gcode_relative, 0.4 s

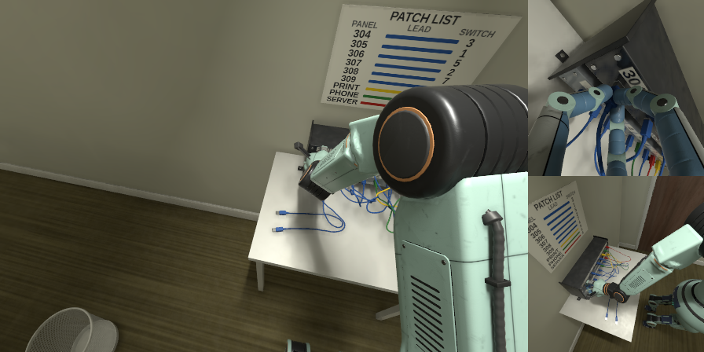R 615 148 176, 84 -8 -54, 17 -90 39, 6, tips 0 -13 147, 5 2 143, -11 8 146. Base. Camera 46 226 758, 61 13 -78, 21 -98 0

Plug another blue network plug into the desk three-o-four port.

G91 G1 X1.4 Y-0.9 Z-2.7 A2.0 B0.1 C0.0 S0.0
